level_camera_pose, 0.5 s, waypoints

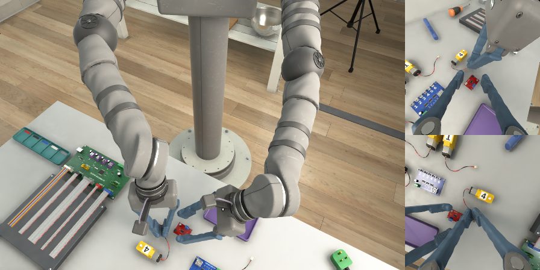R -110 694 243, 1 98 -21, -100 0 -6, 0. L -50 678 246, -74 67 0, 0 0 100, 45. Camera 724, -1 79 61, 100 1 0
R472674311501598479400500494000 L487669311426567500500500600045

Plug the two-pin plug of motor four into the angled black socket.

L487675312426567496495500600045
